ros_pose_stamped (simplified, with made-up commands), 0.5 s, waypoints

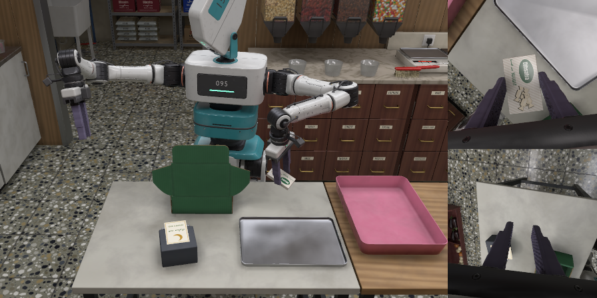R 545 -406 365, 24 18 -95, -96 -13 -27, 32. L 402 275 188, -17 11 -98, 88 -42 -20, 57. Base. Camera 1755 297 1072, -85 -15 -50, -18 98 1
right_pose: {position: {x: 0.5453, y: -0.4062, z: 0.3646}, orientation: {x: -0.750, y: 0.643, z: -0.035, w: 0.148}}
right_gripper: {position: 0.0324}
left_pose: {position: {x: 0.4024, y: 0.2754, z: 0.1879}, orientation: {x: -0.842, y: -0.530, z: 0.046, w: 0.091}}
left_gripper: {position: 0.0566}
base: {forward: 0.0000, left: 0.0000, turn_left: 0.000}

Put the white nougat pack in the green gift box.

right_pose: {position: {x: 0.5453, y: -0.4059, z: 0.3645}, orientation: {x: -0.750, y: 0.643, z: -0.035, w: 0.148}}
left_pose: {position: {x: 0.3267, y: 0.1401, z: 0.2206}, orientation: {x: -0.952, y: -0.302, z: 0.011, w: 0.045}}
left_gripper: {position: 0.0548}
